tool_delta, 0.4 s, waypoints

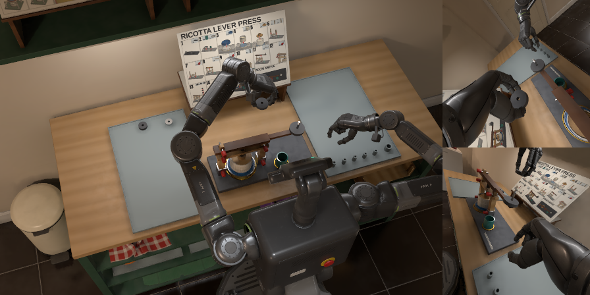R 442 1556 975, -35 93 -12, -82 -25 51, 15, tips 15 26 124, 15 69 125, 7 43 74, -10 41 66, -22 39 60. L 161 1423 1042, -2 100 0, -96 -2 -27, 38, tips 15 -20 124, 24 -73 125, 6 -73 125, -10 -42 56, -22 -42 51. Base. Camera 1708, 1 86 51, 100 -1 0

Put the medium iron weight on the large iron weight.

R500500500500500500501t500500500i500500500m500500500r500500499l500500500 L580393498499500516485t502478495i499512498m500511497r500500501l500500500 B500500500
